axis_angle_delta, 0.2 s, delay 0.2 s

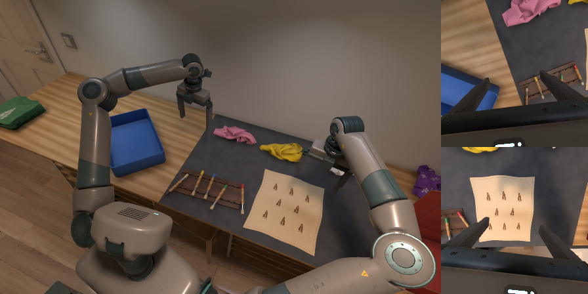R 610 -306 1113, 0 0 -100, 0 -100 0, 128. L 620 241 1127, 0 0 -100, 0 -100 0, 128. Base. Camera -1 -242 1820, 59 33 -74, 52 -85 3

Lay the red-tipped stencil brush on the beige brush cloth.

right position: -0.7 1.5 -0.7; rotation: -0.03 -0.21 0.98 3.0; gripper: 10.2
